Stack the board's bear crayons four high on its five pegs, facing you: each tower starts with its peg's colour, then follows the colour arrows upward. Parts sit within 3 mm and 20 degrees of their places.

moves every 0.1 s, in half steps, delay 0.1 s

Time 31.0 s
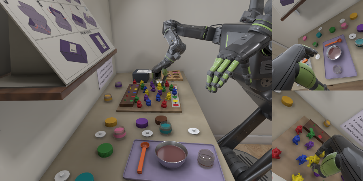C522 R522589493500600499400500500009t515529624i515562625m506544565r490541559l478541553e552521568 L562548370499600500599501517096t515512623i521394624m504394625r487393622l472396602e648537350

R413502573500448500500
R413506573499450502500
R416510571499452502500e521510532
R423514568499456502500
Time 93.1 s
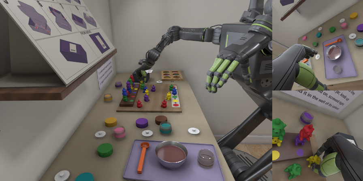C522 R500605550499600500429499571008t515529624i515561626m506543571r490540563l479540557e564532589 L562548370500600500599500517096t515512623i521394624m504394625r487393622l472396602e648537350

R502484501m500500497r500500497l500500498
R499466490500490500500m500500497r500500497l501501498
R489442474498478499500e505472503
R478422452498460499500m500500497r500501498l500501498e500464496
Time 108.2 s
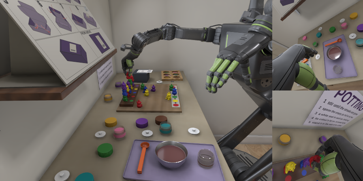C522 R480578511498600498435501576007t515533624i515565625m506545564r490542557l478541552e547526553 L562548370500600500599500517096t515512623i521394624m504394625r487393622l472396602e648537350

R499502506502502501500
R501498503502500501500
hold
R502498501
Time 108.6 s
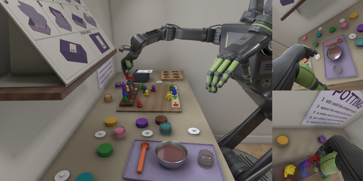C522 R480579512498600498437500578007t515533624i515565625m506545564r490542557l478541552e547527552 L562548370500600500599500517096t515512623i521394624m504394625r487393622l472396602e648538350

R503502499506504501500
R501506498512508499500
R501508498
R502508501
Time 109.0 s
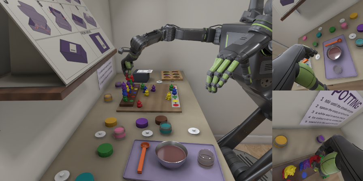C522 R480580512498600503440496580007t515533624i515565625m506545564r490542557l478541552e546527549 L562548370500600500599500517096t515512623i521394624m504394625r487393622l472396602e648538350

R503508504
R503508504
R503508504
R502506501t500505499i501495499
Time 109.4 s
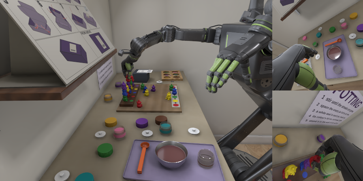C522 R480582512498600503440496580007t515533624i515565625m506545564r490542557l478541552e546528548 L562548370500600500599500517096t515512623i521394624m504394625r487393622l472396602e648538350

R502504501t500502500i500498500
Rt500499500i500501500
R501496503t500497500i500503500
R501494503t500495500i500505500
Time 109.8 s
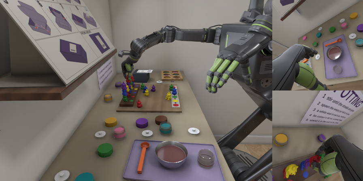C522 R480583512498600504440496580009t515532625i515566626m506545564r490542557l478541552e546529548 L562548370500600500599500517096t515512623i521394624m504394625r487393622l472396602e648538350

Rt500488500i500509500m500500502r500498503l500499503
R504496502t500491500i500505500m500500506r500497504
Ri500501500r500499506
Rm500500506r500500505l500500502
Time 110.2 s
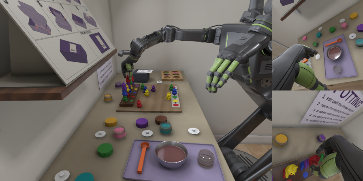C522 R480583512498600504440496580022t515522625i515574626m506545568r490540561l478540555e546529548 L562548370500600500599500517096t515512623i521394624m504394625r487393622l472396602e648538350

R501496503m500499504
R501490503m500499504l500500502
R502478501m500500502r500500502
R504460500502502501500m500500501l500500502
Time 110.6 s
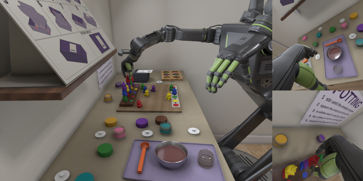C522 R480582512498600504440496580022t515521625i516572626m506544574r490540565l478540557e546528548 L562548370500600500599500517096t515512623i521394624m504394625r487393622l472396602e648538350

R514446496503506499500
R539458487504516493500l501500501
R565482476505528487500e499474463
R589514466508538481500e501472451
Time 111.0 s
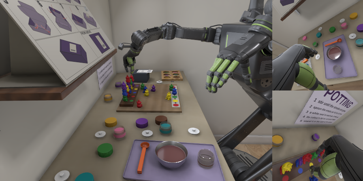C522 R485573510502600506447496584022t515521625i516572626m506544574r490540566l478540558e546524546 L562548370500600500599500517096t515512623i521394624m504394625r487393622l472396602e648538350

R601536464507544479500l500499501e501474444
R609550461506546476500e503484445
R610552464504548475500e504484446
R610556464502548476500l501500501e501500455
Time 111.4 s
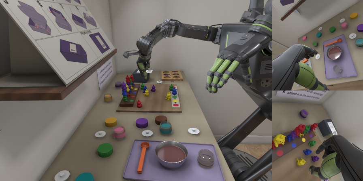C522 R508581501519598507475498597022t515521625i516572626m506544574r490540566l478539559e546519536 L562548370500600500599500517096t515512623i521394624m504394625r487393622l472396602e648537350

R608554463499548477500e500510466
R605552465497546476500e497524480 Le501500503
R594546469498542478500e495534493
R568532480497530485500e495528502
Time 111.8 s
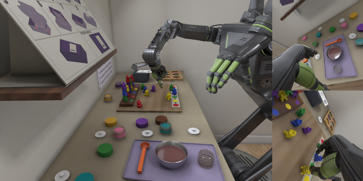C522 R530592493536593498508499600022t515521625i516572626m506544574r490540566l479539560e547520529 L562548370500600500599500517096t515512623i521394624m504394625r487393622l472396602e648538350

R540518490499516490500
R517508498498506495500
hold
hold
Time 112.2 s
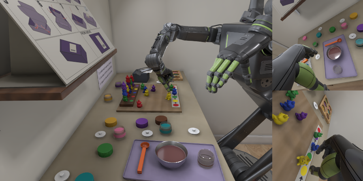C522 R538596491541591493518499598022t515521625i516572626m506544574r490540566l479539560e546524530 L562548370499600500599500517096t515512623i521394624m504394625r487393622l472396602e648537350

hold
R502514501498498499500
R500528500498496499500t500506500i499495500
R500536500498496499500
R502536501i500494500
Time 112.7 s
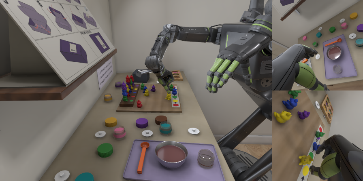C522 R537600490542591493516500599018t515524625i515570626m506544574r490540566l479539560e546528529 L562548370500600500599500517096t515512623i521394624m504394625r487393622l472396602e648537350

R501528503t500505500i500494500
R501516503t500505500i500494500
Ri500494500
R503502504t500501499i500497499
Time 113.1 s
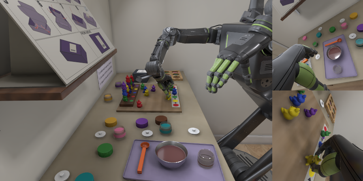C522 R537605490542590493516500599010t515529625i515565626m506544574r490540566l479539560e545530528 L562548370500600500599500517096t515512623i521394624m504394625r487393622l472396602e648537350

Rt500505498i501493498m500500499r500500498l500500499
Rt501507498i501492498m500500497r500500497l500500497
Rt501508498i501493498
R502498501m500500497r500500497l501500497
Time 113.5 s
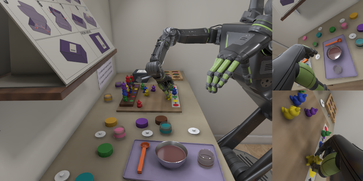C522 R538606491542591493516500599009t515530624i515562625m506544573r490540565l479539559e545531528 L562548370500600500599500517096t515512623i521394624m504394625r487393622l472396602e648537350

R501498503500498500500m500500497r500500497l501501498
R497494505500494500500m500500497l501501498
R493490510500488500500m500500497r500500497l500500498
R480480521500470500500
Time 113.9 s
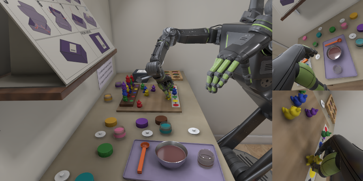C522 R537605491542590495513500599008t515530624i515562625m506544569r490540561l479540555e545530528 L562548370500600500599500517096t515512623i521394624m504394625r487393622l472396602e648537350

R466472534500450500500m500500497r500501497l500500498e504466502
R454466543500436500500
R448464549500428500500
R447462553500424500500m500500498r500501499l500501499
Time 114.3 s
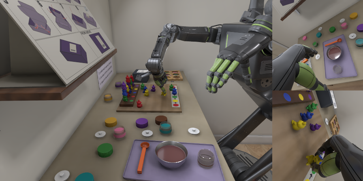C522 R530601497542590508481500598008t515530624i515562625m506544566r490541558l479540553e546524529 L562548370500600500599500517096t515512623i521394624m504394625r487393622l472396602e648537350

R447462553500424500500
R449464552500424500500e512450550
R451464553500424500500e516450559
R451462553500424500500e521454570
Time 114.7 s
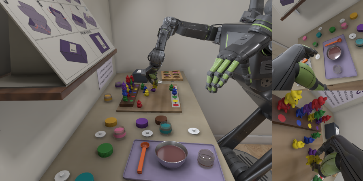C522 R518593509532590529432500573008t515530624i515562625m506544564r490542558l478541552e547515539 L562548370500600500599500517096t515512623i521394624m504394625r487393622l472396602e648537350

R451462553500424500500e524472590
R450464555500422500500e527492605
R452464556500422500500e534512618
R452464556500424500500e544514617
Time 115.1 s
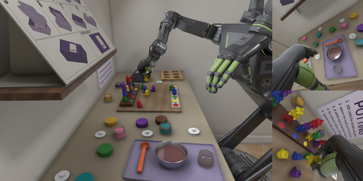C522 R504584522508590542402500518008t515530624i515562625m506544564r490542558l478541552e554509565 L562548370500600500599500517096t515512623i521394624m504394625r487393622l472396602e648537350

R451466558500424500500
R450472555499424502500e556526603
R452482556499424502500e555540593
R455492555499432502500e548534571
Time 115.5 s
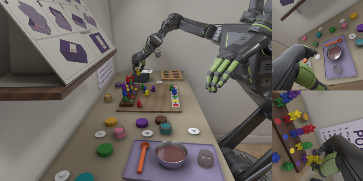C522 R494579532487590541405500469008t515530624i515562625m506544564r490542558l478541552e562512582 L562548370499600500599500517096t515512623i521394624m504394625r487393622l472396602e648537350

R461498547499442502500
R474504531499460502500
R486508517499480502500
R496508507499492502500
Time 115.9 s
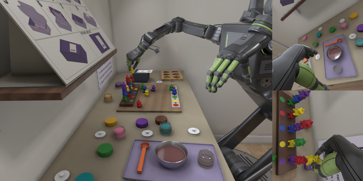C522 R485578541470590532426500433008t515530624i515562625m506544564r490542558l478541552e570518593 L562548370500600500599500517096t515512623i521394624m504394625r487393622l472396602e648536350

hold
hold
hold
hold
hold
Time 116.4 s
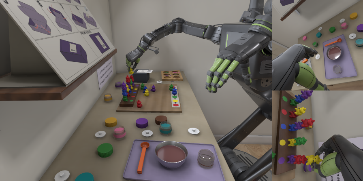C522 R484579542469590531428499430008t515530624i515562625m506544564r490542558l478541552e570519594 L562548370500600500599500517096t515512623i521394624m504394625r487393622l472396602e648537350

R503502499503500499500
R505506498
R504510500502498501500
R502510501
R502508501
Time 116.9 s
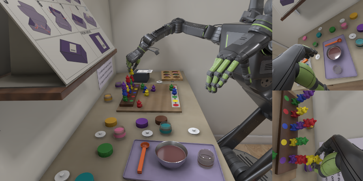C522 R484581541469589532429500430008t515530624i515562625m506544564r490542558l478541552e570519593 L562548370500600500599500517096t515512623i521394624m504394625r487393622l472396602e648537350

R502506501
R502508501
R502506501t501505499i501495499r500501500
R502504501t500502500i500498500r500501500
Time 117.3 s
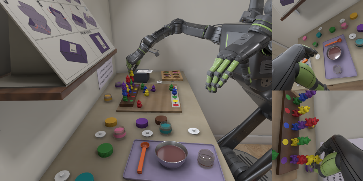C522 R484583541468589532429500430008t515530624i515562625m506544564r490542558l478541552e570520593 L562548370500600500599500517096t515512623i521394624m504394625r487393622l472396602e648537350

Rt500499500i500501500r500499500
R502496501t500497500i500503500r500499500
R502492501t500495500i500505500
Rt500491500i500509500m500498503r500500503l501498502
